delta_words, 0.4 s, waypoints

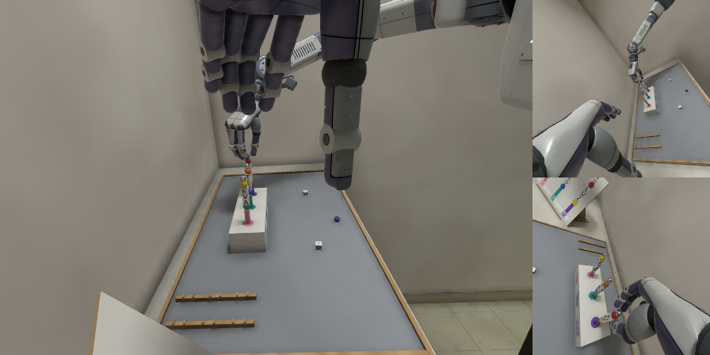R -62 219 688, 0 100 0, -65 1 -76, 20, tips 15 29 124, 24 64 126, 6 65 125, -10 40 66, -22 39 59. L 15 44 198, -11 97 23, 39 26 -88, 96, tips 15 12 123, 21 -106 124, 4 -106 125, -13 -107 122, -28 -104 102. Base. Camera 408, -3 39 92, 100 7 0

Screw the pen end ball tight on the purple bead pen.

R left 1 ccw 43t500500500i500501500m500500500r500500500l500500500 L down 1 B500500500
